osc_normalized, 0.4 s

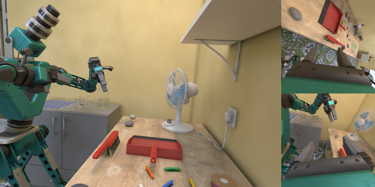R 327 -143 295, 16 95 -27, 91 -4 41, 94. L 414 181 265, 52 -48 -71, 15 -76 63, 60. Camera 734 -736 371, -11 98 -14, 99 12 6

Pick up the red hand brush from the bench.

[0.000, 0.000, 0.000, 0.000, 0.000, 0.000, -1.00, 0.193, -0.477, -0.229, -0.046, 0.416, 0.421, -0.28]
